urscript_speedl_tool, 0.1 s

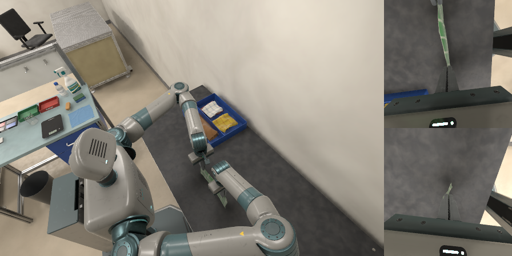R 24 1015 382, 0 100 0, -86 0 -51, 2. L -71 1013 541, 0 100 0, -86 0 -51, 2. Base. Camera 1150, -10 77 63, 99 13 0

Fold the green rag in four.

speedl(in_tool([0.001, 0.006, 0.001, 0.00, 0.00, 0.00]), a=5) # right
rq_move(255) # right
speedl(in_tool([-0.006, 0.001, 0.003, 0.00, 0.00, 0.00]), a=5) # left
rq_move(249) # left
set_base([0.000, 0.000, 0.00])
